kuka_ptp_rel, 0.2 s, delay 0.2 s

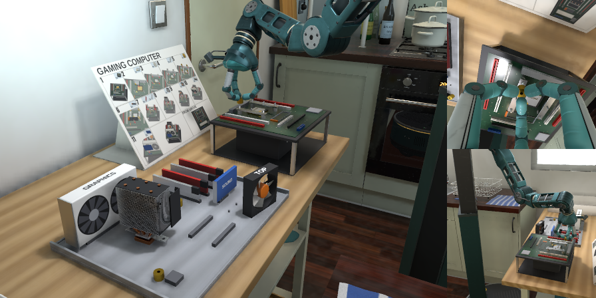R joints 58 31 72 41 -110 87, 379 -345 151, 0 0 -100, -67 -74 0, 12, tips 0 -14 136, 12 7 136, -13 7 136. Torso joints 794. Base. Camera 431 759 488, 0 -91 -41, -100 0 0

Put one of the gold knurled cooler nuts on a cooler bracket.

PTP_REL {A1 0.00, A2 -0.08, A3 -1.65, A4 -0.37, A5 1.31, A6 -1.19}
GRIP(0.0)
